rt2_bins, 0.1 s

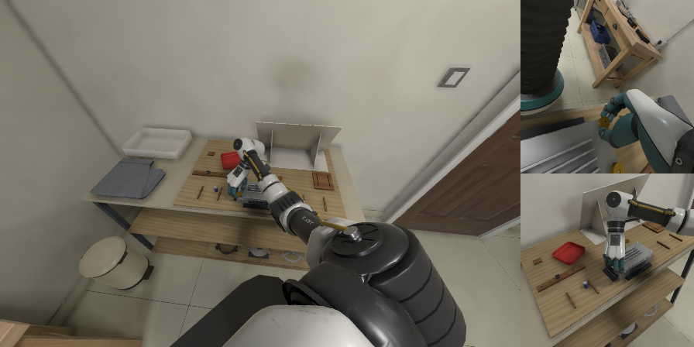R 502 -291 80, 0 1 -100, -4 100 1, 16, tips 14 31 124, 24 64 126, 6 62 125, -10 43 56, -22 42 51. Base. Head -39 45. Camera 60 -55 719, 54 -44 -72, -63 -78 0

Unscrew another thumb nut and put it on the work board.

0 128 128 128 127 128 98 198 128 126 128 128 130 128 128 130 128 128 128 128 128 128 128 128 128 128 128 128
